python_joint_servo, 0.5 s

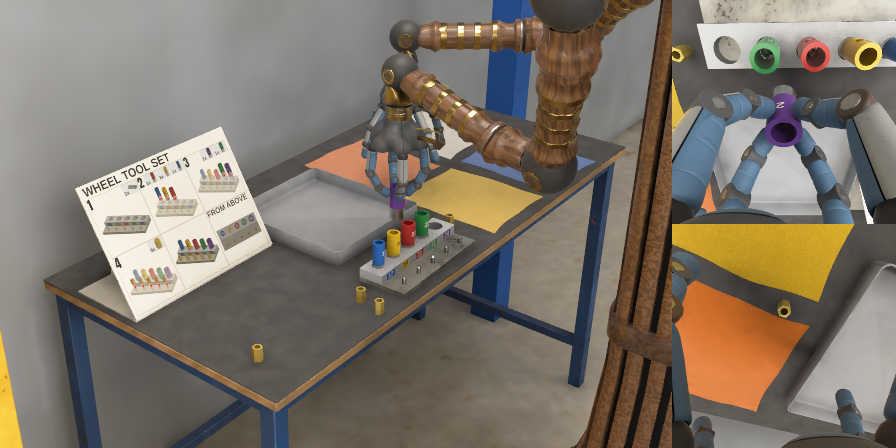R joints 42 51 -82 77 50 -88 -34, 735 -248 135, 0 0 -100, 39 92 0, 195, tips 0 -110 179, 146 0 157, 0 109 179, -146 0 157. L joints -73 25 62 97 -23 -108 -38, 579 -4 146, -1 1 -100, -72 70 1, 29, tips 0 25 178, 26 0 178, 0 -24 178, -23 0 178. Torso joints 603. Base. Camera -614 1698 1166, 55 -69 -47, -78 -63 0
right.servo_j([0.729, 0.887, -1.428, 1.345, 0.873, -1.539, -0.592])
right.gripper.move(0.195)
right.move_thumb(0.000, -0.110, 0.179)
right.move_index(0.146, 0.000, 0.157)
right.move_middle(0.000, 0.109, 0.179)
right.move_ring(-0.146, 0.000, 0.157)
left.servo_j([-1.278, 0.433, 1.087, 1.692, -0.405, -1.884, -0.669])
left.gripper.move(0.029)
left.move_thumb(0.000, 0.025, 0.178)
left.move_index(0.026, 0.000, 0.178)
left.move_middle(0.000, -0.024, 0.178)
left.move_ring(-0.023, 0.000, 0.178)
torso.move(0.603)
base.move(0.000, 0.000, 0.000)

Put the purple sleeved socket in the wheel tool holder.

right.servo_j([0.730, 0.887, -1.428, 1.348, 0.872, -1.540, -0.590])
left.servo_j([-1.406, 0.443, 1.077, 1.671, -0.405, -1.865, -0.515])
left.gripper.move(0.014)
left.move_thumb(0.000, 0.006, 0.168)
left.move_index(0.003, 0.000, 0.165)
left.move_middle(0.001, 0.003, 0.162)
left.move_ring(0.001, -0.001, 0.165)
